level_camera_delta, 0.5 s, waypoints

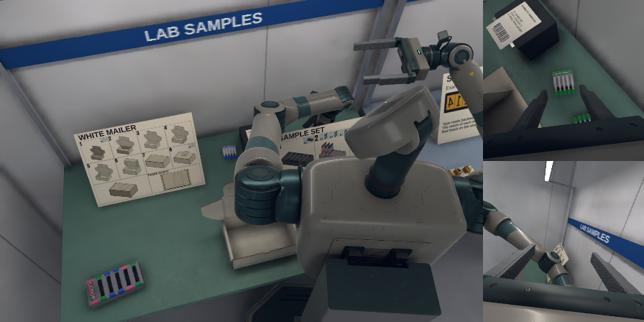R 334 730 867, -100 7 -1, -1 -4 100, 128. L 243 1235 1028, -41 91 11, 27 0 96, 74. Base. Camera 1292, -1 81 58, 100 2 0

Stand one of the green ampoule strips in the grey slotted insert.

R500500500500500500500 L493540504499500500497 B500500500
